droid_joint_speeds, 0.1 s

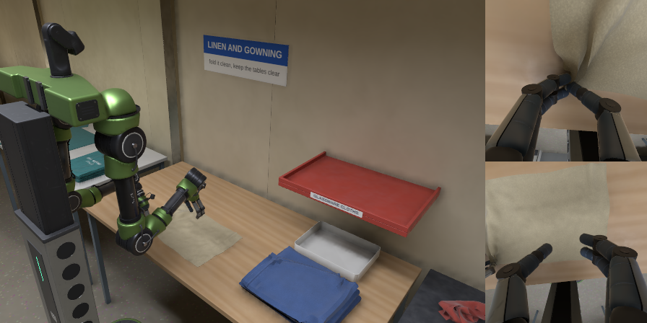R joints -6 -6 119 38 -93 104, 458 -115 178, 21 0 -98, -6 -100 -1, 41, tips 0 -30 145, 12 28 146, -12 29 147. L joints 8 -13 101 40 -91 81, 378 192 23, 4 0 -100, 2 -100 0, 0, tips 0 9 144, 12 -1 147, -12 -2 145. Torso joints 710. Base. Camera -461 -1209 1107, 68 60 -43, 66 -75 1

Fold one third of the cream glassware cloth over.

[0.00, 0.00, 0.00, 0.00, 0.00, 0.00, 0.67, 0.000, 0.000, 0.000, 0.000, 0.000, 0.000, 0.000, 0.000, 0.000, 0.00, -0.02, 0.26, 0.01, -0.18, 0.15, 1.00, 0.000, 0.000, 0.000, 0.000, 0.000, 0.000, 0.000, 0.000, 0.000, -0.082, 0.000, 0.000, 0.00]
